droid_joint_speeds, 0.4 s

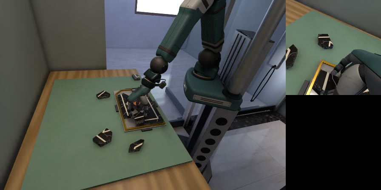R joints -48 21 129 -1 34, 349 368 62, -27 20 -94, 92 35 -19, 26, tips 15 19 124, 15 74 125, 6 45 63. Torso joints 629. Base. Camera 261 866 515, 13 -82 -56, -97 -23 11

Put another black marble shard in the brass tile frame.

[0.00, 0.08, 0.00, -0.08, 0.00, 0.89, 0.000, 0.000, 0.000, 0.000, 0.000, 0.000, 0.000, 0.000, 0.000, 0.000, 0.000, 0.000, 0.000]
